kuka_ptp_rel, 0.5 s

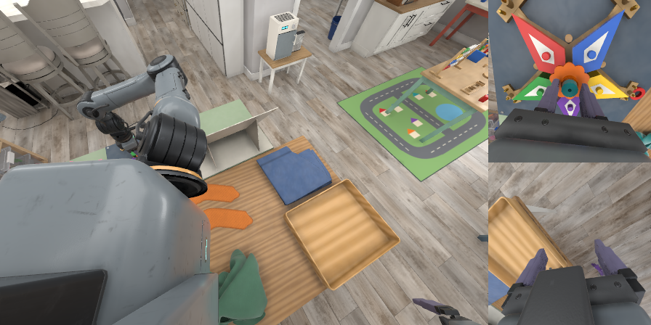R joints 41 -12 9 79 -36 -115 34, 628 -158 222, 14 2 -99, -2 -100 -2, 94. L joints 138 104 56 93 77 -11 -73, -314 512 87, 0 0 -100, 48 -88 0, 40. Torso joints 548. Base. Head 86 63. Camera 165 63 781, 3 45 -89, 100 -7 0

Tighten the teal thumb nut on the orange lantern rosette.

L: PTP_REL {A1 -3.27, A2 -0.88, A3 4.45, A4 0.64, A5 -1.61, A6 0.76, A7 55.36}
